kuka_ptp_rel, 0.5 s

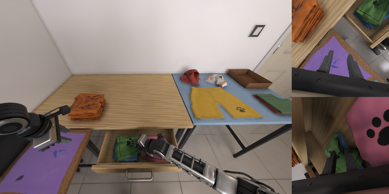R joints 15 20 -61 93 21 -37 93, 374 55 730, 40 60 -70, -39 -58 -72, 22. L joints 90 93 -108 136 65 -67 -10, 322 338 928, 27 0 -96, -82 -52 -23, 36. Torso joints 448. Base. Head 0 42. Camera 124 0 1328, 74 0 -67, 0 -100 0

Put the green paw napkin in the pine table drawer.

R: PTP_REL {A1 -0.50, A2 3.35, A3 0.80, A4 4.34, A5 1.32, A6 -1.22, A7 -0.08}
R: GRIP(21.6)
